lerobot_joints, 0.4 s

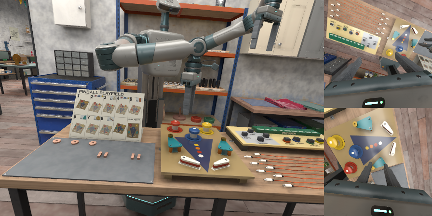R joints 76 33 -73 102 -100 101 32, 607 -159 238, 0 0 -100, 56 -83 0, 45. L joints 120 35 -97 83 -67 103 -130, 631 231 533, 0 0 -100, 0 -100 0, 128. Torso joints 833. Base. Camera 1130 -598 452, -82 48 -30, 48 87 7
{"right_j1.pos": 76.0, "right_j2.pos": 33.4, "right_j3.pos": -73.1, "right_j4.pos": 102.0, "right_j5.pos": -99.9, "right_j6.pos": 100.8, "right_j7.pos": 31.7, "right_grip.pos": 35, "left_j1.pos": 120.3, "left_j2.pos": 34.9, "left_j3.pos": -97.1, "left_j4.pos": 83.3, "left_j5.pos": -66.5, "left_j6.pos": 103.1, "left_j7.pos": -130.4, "left_grip.pos": 100, "t1.pos": 832.6, "forward.pos": 0.0, "left.pos": 0.0, "turn_left.pos": 0.0}

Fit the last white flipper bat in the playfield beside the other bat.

{"done": true}
